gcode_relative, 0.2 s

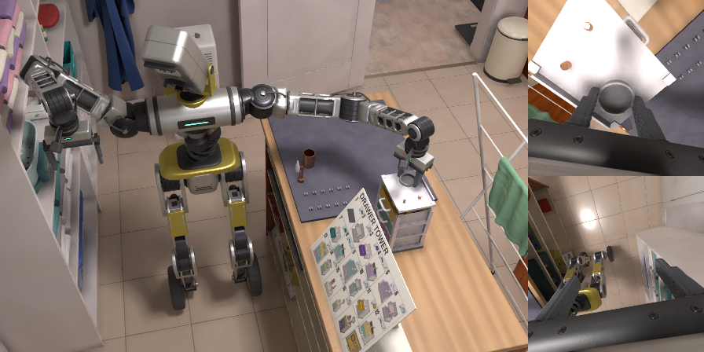R 323 -336 457, 0 0 -100, 0 -100 0, 110. L 369 628 230, -1 1 -100, -86 -51 0, 50. Base. Camera 1485 -52 1547, -67 13 -73, 20 98 -1

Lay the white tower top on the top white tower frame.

T2 G91 G1 X0.4 Y0.1 Z-8.8 A0.0 B0.0 C0.0 S39.8
